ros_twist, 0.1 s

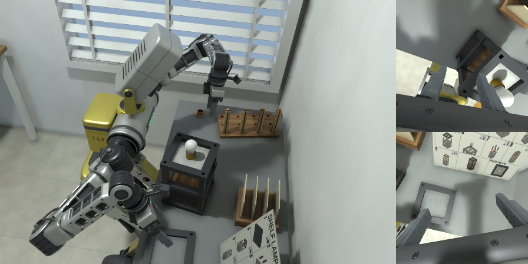R 249 -420 333, 50 0 -87, 43 -87 25, 110. L 327 108 349, -9 -15 -98, 23 -96 12, 51. Base. Camera 381 -923 1245, -7 71 -70, 99 14 5

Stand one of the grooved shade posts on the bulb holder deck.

right_twist: {linear: {x: 0.000, y: 0.000, z: 0.000}, angular: {x: 0.00, y: 0.00, z: 0.00}}
right_gripper: {position: 0.110}
left_twist: {linear: {x: 0.063, y: 0.181, z: -0.125}, angular: {x: -0.05, y: 0.19, z: 1.26}}
left_gripper: {position: 0.050}
cmd_vel: {linear: {x: 0.000, y: 0.000}, angular: {z: 0.00}}
